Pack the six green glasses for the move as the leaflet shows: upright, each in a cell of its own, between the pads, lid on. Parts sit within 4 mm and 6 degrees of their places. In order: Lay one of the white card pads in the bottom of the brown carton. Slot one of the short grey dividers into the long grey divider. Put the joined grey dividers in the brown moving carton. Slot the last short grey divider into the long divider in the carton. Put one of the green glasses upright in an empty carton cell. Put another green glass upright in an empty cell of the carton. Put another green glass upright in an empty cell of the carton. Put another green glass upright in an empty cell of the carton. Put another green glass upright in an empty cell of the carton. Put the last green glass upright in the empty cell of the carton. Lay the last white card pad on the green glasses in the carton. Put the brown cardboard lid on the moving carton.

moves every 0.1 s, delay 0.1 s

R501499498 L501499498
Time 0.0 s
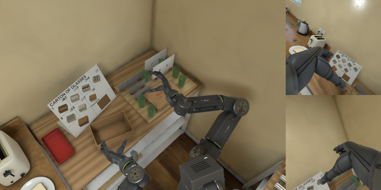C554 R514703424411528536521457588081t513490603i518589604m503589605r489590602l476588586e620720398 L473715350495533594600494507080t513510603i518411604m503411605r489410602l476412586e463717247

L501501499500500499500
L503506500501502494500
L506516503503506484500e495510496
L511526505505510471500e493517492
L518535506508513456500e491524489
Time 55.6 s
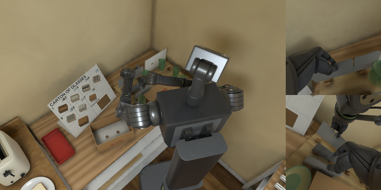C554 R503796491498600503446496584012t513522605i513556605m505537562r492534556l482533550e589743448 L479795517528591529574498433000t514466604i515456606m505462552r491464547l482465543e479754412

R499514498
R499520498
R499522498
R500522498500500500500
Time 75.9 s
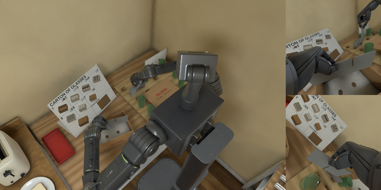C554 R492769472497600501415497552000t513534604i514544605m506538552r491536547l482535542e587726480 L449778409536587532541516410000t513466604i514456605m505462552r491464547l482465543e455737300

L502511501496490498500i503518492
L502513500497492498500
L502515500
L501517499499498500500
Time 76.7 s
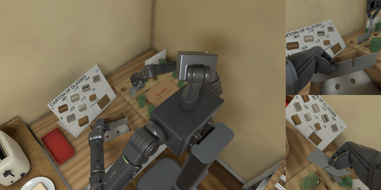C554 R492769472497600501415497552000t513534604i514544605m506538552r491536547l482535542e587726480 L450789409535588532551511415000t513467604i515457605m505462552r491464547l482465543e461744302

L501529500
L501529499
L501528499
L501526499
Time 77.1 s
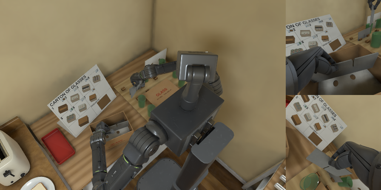C554 R492769472497600501415497552000t513534604i514544605m506538552r491536547l482535542e587726480 L450799410535588532551511415000t513467604i515457605m505462552r491464547l482465543e463747304

L501521499t503484493
L501517499
L501511499
L501506500
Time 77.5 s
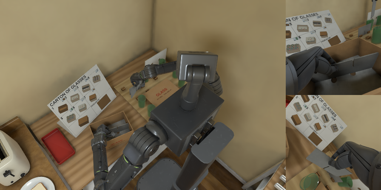C554 R492769472497600501415497552000t513534604i514544605m506538552r491536547l482535542e587726480 L450806409535588532551511415000t513467604i515457605m505462552r491464547l482465543e464749306

L501502500
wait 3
L501498499
L501497499
L501496500
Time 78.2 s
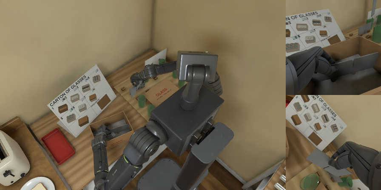C554 R492769472497600501415497552000t513534604i514544605m506538552r491536547l482535542e587726480 L450807409535588532551511415000t513467604i515457605m505462552r491464547l482465543e464750306

L501496500
L501496500
hold
hold
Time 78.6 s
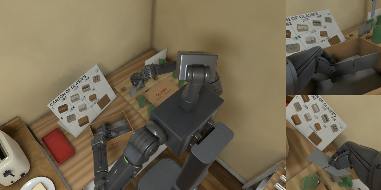C554 R492769472497600501415497552000t513534604i514544605m506538552r491536547l482535542e587726480 L450806410535588532551511415000t513467604i515457605m505462552r491464547l482465543e464750306

hold
L501499499499498499500
L501499499498496499500
L501500499497495498500
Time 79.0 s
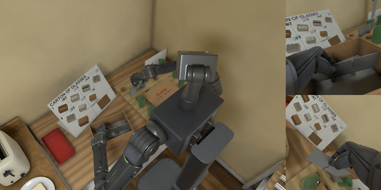C554 R492769472497600501415497552000t513534604i514544605m506538552r491536547l482535542e587726480 L450806409535588532552510415000t513467604i515457605m505462552r491464547l482465543e464750306

L501500499497494498500
L501502499497495499500
L501502499
L500502499499498500500t504484494
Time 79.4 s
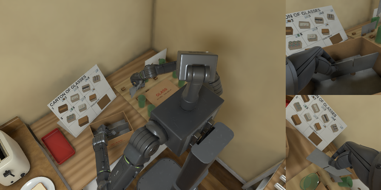C554 R492769472497600501415497552000t513534604i514544605m506538552r491536547l482535542e587726480 L450806409535588531557506418000t513467604i515457605m505462552r491464547l482465543e467752306

L500502499
hold
hold
hold
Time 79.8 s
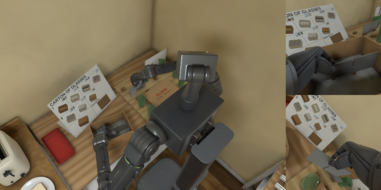C554 R492769472497600501415497552000t513534604i514544605m506538552r491536547l482535542e587726480 L449807409534589531558506419000t514467604i515457605m505462552r491464547l482465543e468752306

R499500495500498500500
R497500490500496500500
R493501481500492500500
R489502472500489500500
R484504462500485500500
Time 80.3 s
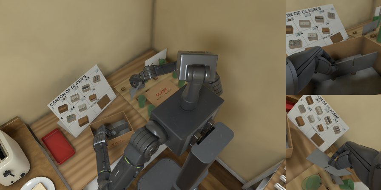C554 R490770469497600501412497547000t513534604i514544605m506538552r491536547l482535542e586726480 L449807409534589531558506419000t514467604i515457605m505462552r491464547l482465543e468753306

R481505455500482500500
R478506449500480500500
R477506446500478501500e468507492
R477506444500478501500e466506491
